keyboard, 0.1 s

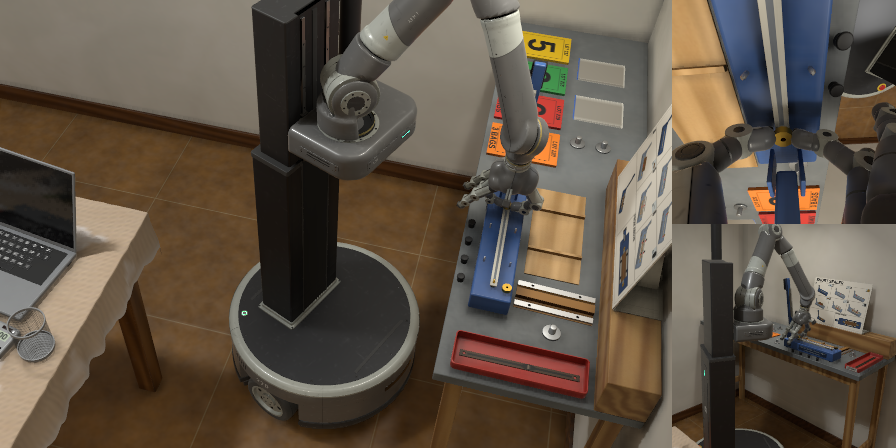R 450 1424 1369, 6 98 16, -93 -1 38, 15, tips 0 -21 157, 30 105 171, 0 17 159, -30 107 171. Base. Camera 1495, 2 74 67, 100 -2 0

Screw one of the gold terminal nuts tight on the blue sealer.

> d1 r1 s1 e10 x15 thumb 0 -3 2 index 0 1 -1 middle 0 1 2
